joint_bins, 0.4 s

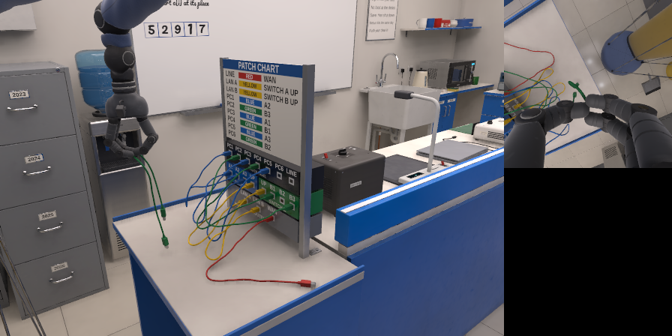R joints 106 24 -111 134 -70 1 52, 504 -40 1144, 0 0 -100, -83 56 0, 0, tips 0 -9 159, 15 6 160, -15 5 160. Torso joints 907. Base. Camera 182 -1051 1464, 55 76 -34, 80 -59 -2

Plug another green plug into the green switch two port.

128 128 128 128 128 128 128 0 128 128 128 128 128 128 128 128 128 128 128 128 128
